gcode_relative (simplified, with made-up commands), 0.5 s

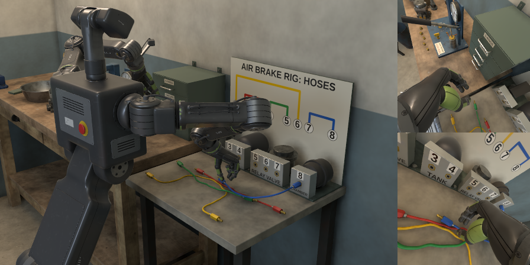R 424 -185 42, -1 0 -100, 93 -37 -1, 16, tips 15 31 124, 23 62 125, 6 62 126, -10 40 66, -21 39 60. L 398 179 295, 41 -44 -80, -18 -90 40, 16, tips 15 -31 124, 23 -62 126, 6 -62 125, -10 -40 66, -21 -39 59. Base. Camera -742 -1230 816, 65 67 -36, 71 -70 -1

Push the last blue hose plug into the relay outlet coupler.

T1 G91 G1 X-4.6 Y19.7 Z-3.8 A0.0 B0.0 C0.0 S15.7
T2 G91 G1 X0.0 Y0.0 Z0.0 A0.0 B0.0 C0.0 S15.9
